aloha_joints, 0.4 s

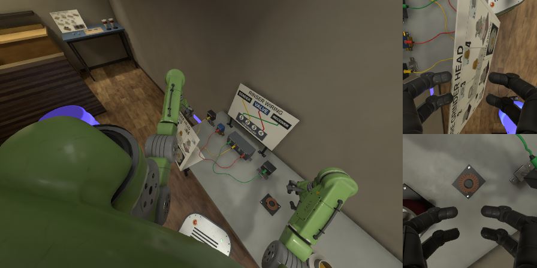R joints 13 -12 39 91 110 160 77, 432 -274 180, 0 0 -100, 94 34 0, 31, tips 18 -24 131, 18 23 131, -18 24 131, -18 -24 130. L joints 26 1 82 30 60 -148 10, 503 404 301, 0 0 -100, -91 41 0, 50, tips 19 33 132, 18 -33 132, -18 -33 132, -18 33 132. Torso joints 836. Base. Camera 96 38 875, 52 30 -80, 50 -87 0
[0.453, 0.014, 1.434, 0.517, 1.045, -2.580, 0.175, 0.40, 0.019, 0.033, 0.132, 0.018, -0.033, 0.132, -0.018, -0.033, 0.132, -0.018, 0.033, 0.132, 0.219, -0.217, 0.674, 1.590, 1.914, 2.791, 1.341, 0.25, 0.018, -0.024, 0.131, 0.018, 0.023, 0.131, -0.018, 0.024, 0.131, -0.018, -0.024, 0.130, 0.836, 0.000, 0.000, 0.000]

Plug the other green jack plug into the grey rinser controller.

[0.433, 0.313, 1.139, 0.442, 0.936, -2.526, 0.050, 0.40, 0.019, 0.033, 0.132, 0.018, -0.033, 0.131, -0.018, -0.033, 0.132, -0.018, 0.033, 0.132, 0.218, -0.215, 0.673, 1.588, 1.914, 2.791, 1.342, 0.25, 0.018, -0.024, 0.130, 0.018, 0.023, 0.131, -0.018, 0.024, 0.131, -0.018, -0.024, 0.130, 0.836, 0.000, 0.000, 0.000]
